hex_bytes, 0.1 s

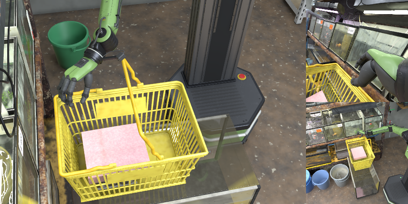R -213 951 831, -15 85 -51, -65 -47 -60, 36, tips 15 21 124, 21 73 126, 4 72 125, -12 73 122. Camera 1799, 2 75 66, 100 -3 0

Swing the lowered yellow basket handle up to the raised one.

76E82B8587FD8BF9359FC800800800800800800800800800800800800
